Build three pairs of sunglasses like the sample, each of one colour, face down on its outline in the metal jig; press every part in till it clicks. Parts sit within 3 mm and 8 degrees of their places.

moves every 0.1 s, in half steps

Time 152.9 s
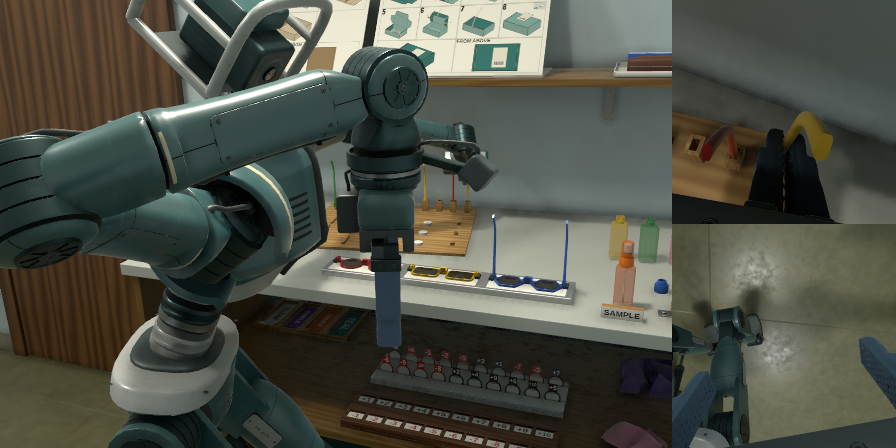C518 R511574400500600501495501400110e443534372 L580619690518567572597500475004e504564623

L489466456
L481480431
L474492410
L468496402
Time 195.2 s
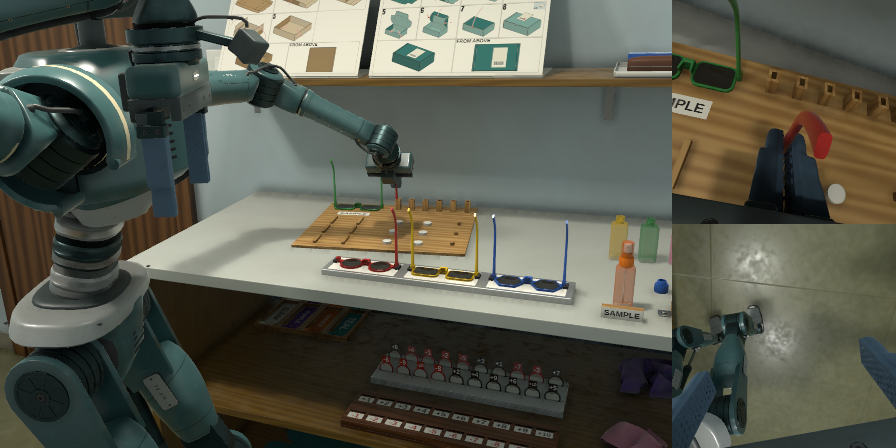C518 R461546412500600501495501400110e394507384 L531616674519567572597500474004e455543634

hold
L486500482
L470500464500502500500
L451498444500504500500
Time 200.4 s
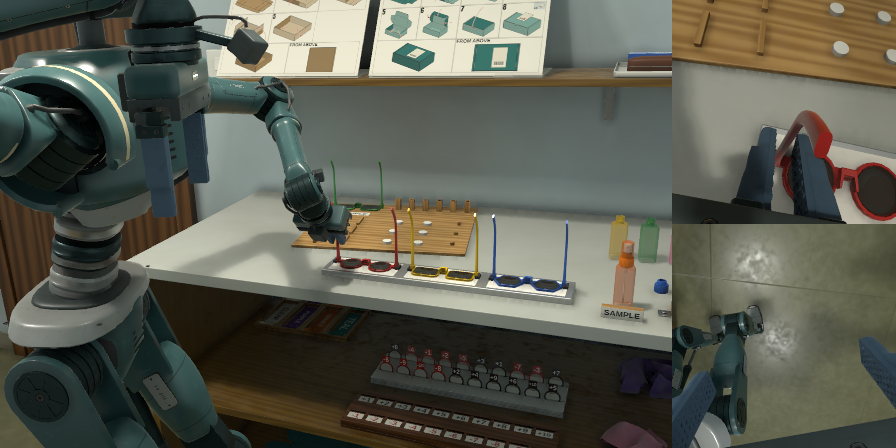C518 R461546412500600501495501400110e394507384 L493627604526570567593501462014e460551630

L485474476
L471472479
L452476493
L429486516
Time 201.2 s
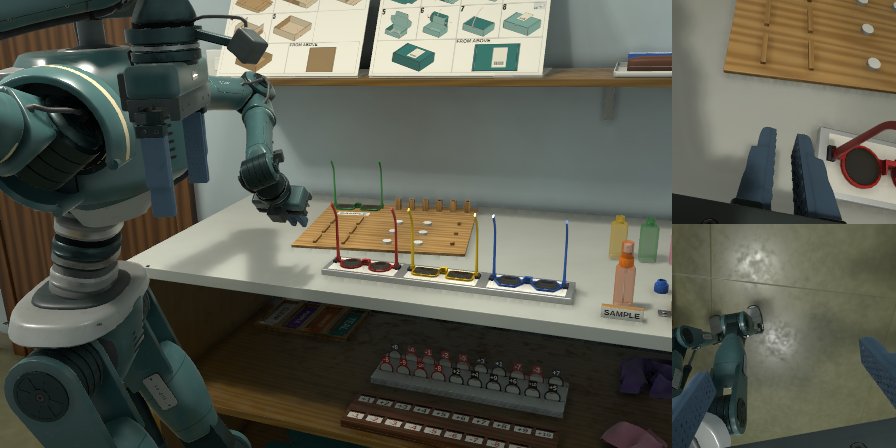C518 R461546412500600501495501400110e394507384 L473615604527570566592501462014e449549637

L498496501
hold
hold
L499502516500500500540
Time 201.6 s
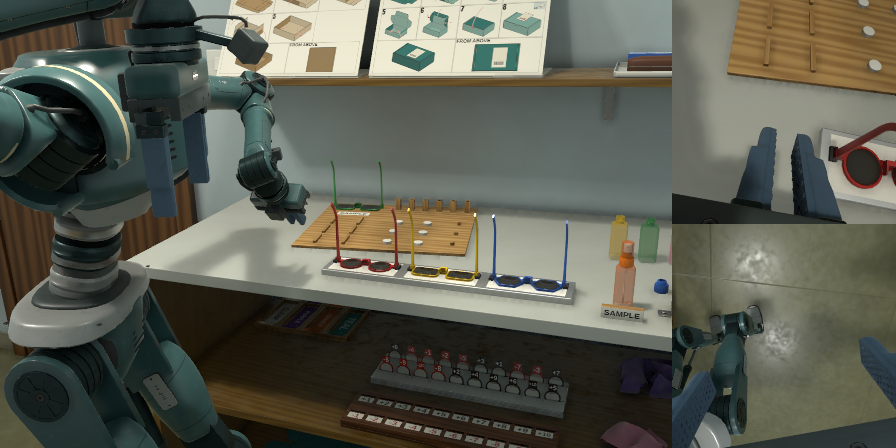C518 R461546412500600501495501400110e394507384 L472615604527570566593501462014e448548637

L496504536500500500540
L489504557500500500540
L485500571500500500533
L481496568
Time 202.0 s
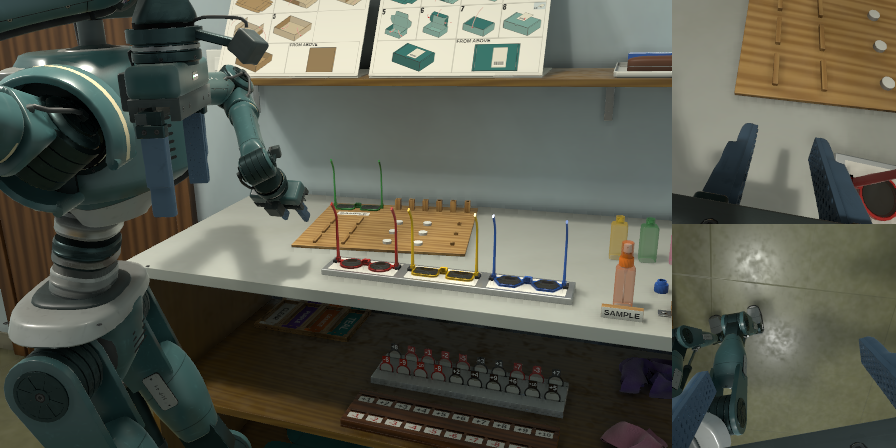C518 R461546412500600501495501400110e394507384 L471615615526570566593501462045e433544642

L484498560
L489500544
L493500530
L496498518
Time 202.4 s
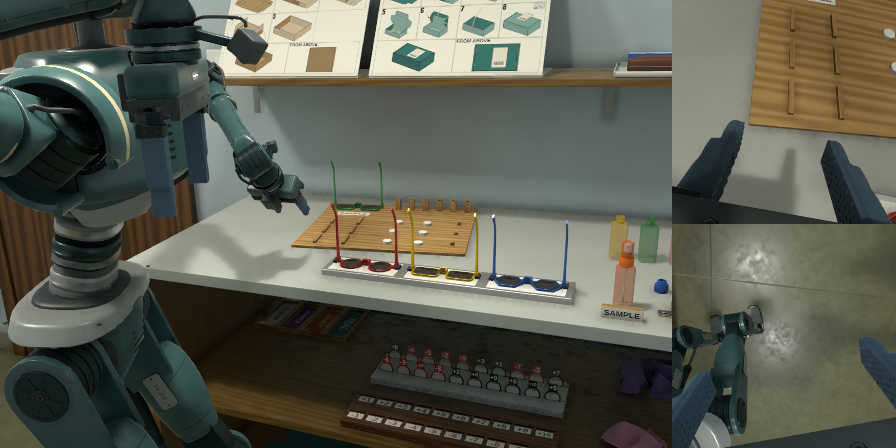C518 R461546412500600501495501400110e394507384 L468615625526570566593501462060e418540645

hold
hold
hold
hold
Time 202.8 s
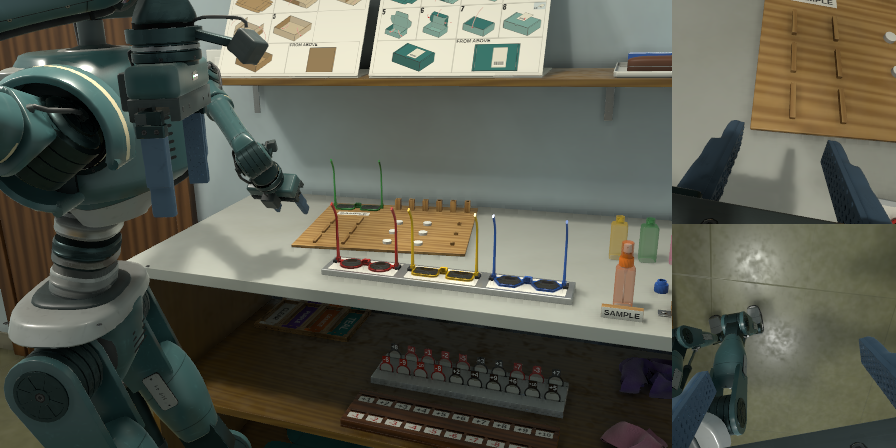C518 R461546412500600501495501400110e394507384 L468615626526570566593501462060e417540645

hold
hold
hold
hold
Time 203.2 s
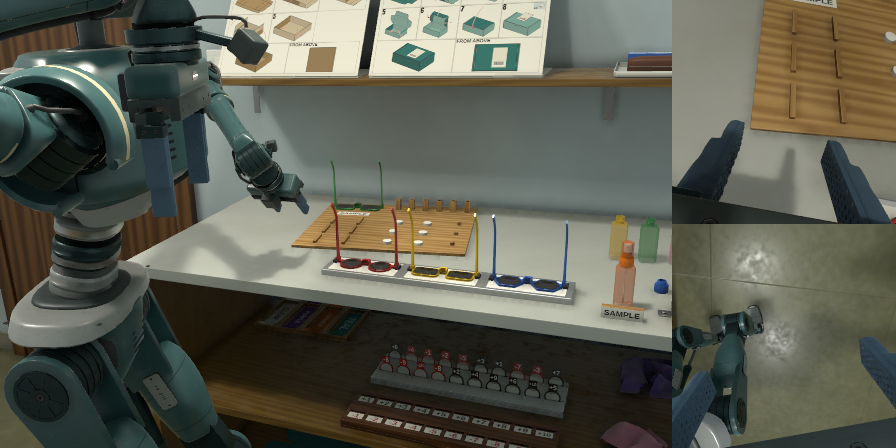C518 R461546412500600501495501400110e394507384 L468615626526570566593501462060e417540645

hold
hold
hold
hold
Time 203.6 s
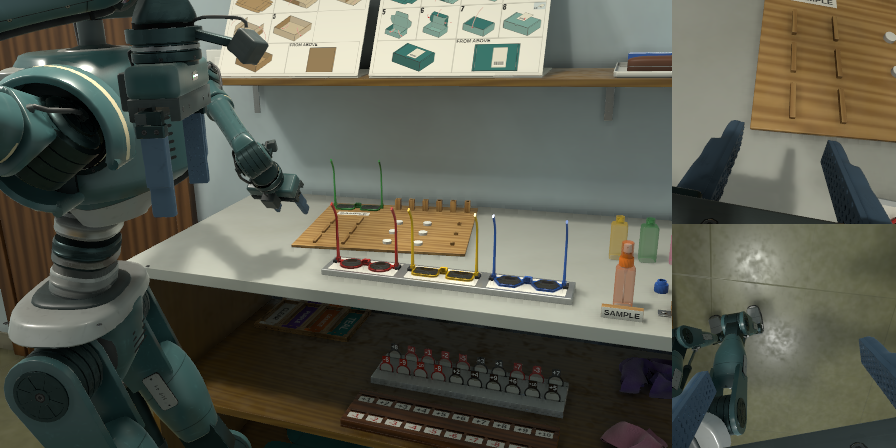C518 R461546412500600501495501400110e394507384 L468615626526570566593501462060e417540645

done
